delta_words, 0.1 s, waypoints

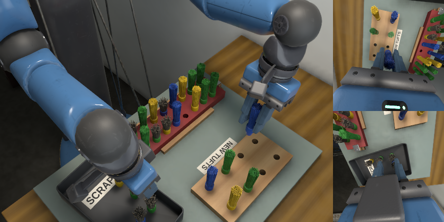R -47 597 296, 17 97 17, 70 0 -71, 33. L 177 562 419, -16 97 -17, -70 1 71, 25. Base. Camera 1549, 0 78 62, 100 0 0

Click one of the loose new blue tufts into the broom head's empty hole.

R right 10 away 60 tipaway 0 L left 70 away 70 tipleft 1 close 25 B500500500
